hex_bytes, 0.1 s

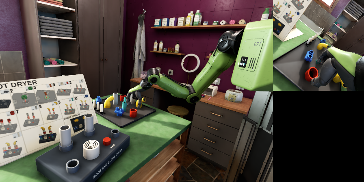R 8 348 840, 0 100 0, -81 0 59, 59, tips 15 10 125, 23 83 125, 6 84 125, -10 40 66. Base. Camera 431, 2 30 96, 100 -7 0

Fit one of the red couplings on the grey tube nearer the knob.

7FF8018268027FB7EF624800800800800800800800800800800800800800800800
